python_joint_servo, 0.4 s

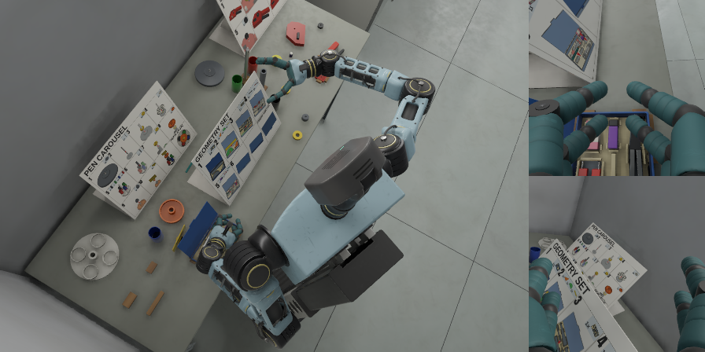R joints 48 71 -66 94 -6 48 139, 521 -199 393, 35 93 -8, 87 -29 41, 112, tips 19 -66 131, 19 66 131, -19 66 131, -19 -66 131. L joints -43 0 8 117 59 -65 -8, 264 128 94, 35 -68 -64, -92 -38 -10, 16, tips 19 16 131, 19 -16 131, -19 -16 131, -19 17 131. Torso joints 937. Base. Camera -4 364 1560, 21 -28 -93, -62 -78 9
right.servo_j([0.831, 1.241, -1.148, 1.640, -0.113, 0.836, 2.429])
right.gripper.move(0.112)
right.move_thumb(0.019, -0.066, 0.131)
right.move_index(0.019, 0.066, 0.131)
right.move_middle(-0.019, 0.066, 0.131)
right.move_ring(-0.019, -0.066, 0.131)
left.servo_j([-0.750, -0.001, 0.140, 2.034, 1.028, -1.129, -0.142])
left.gripper.move(0.016)
left.move_thumb(0.019, 0.016, 0.131)
left.move_index(0.019, -0.016, 0.131)
left.move_middle(-0.019, -0.016, 0.131)
left.move_ring(-0.019, 0.017, 0.131)
torso.move(0.937)
base.move(0.000, 0.000, 0.000)

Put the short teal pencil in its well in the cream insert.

right.servo_j([0.831, 1.235, -1.149, 1.620, -0.112, 0.851, 2.429])
left.servo_j([-0.745, -0.004, 0.133, 2.033, 1.016, -1.128, -0.133])
base.move(0.008, -0.014, 0.002)
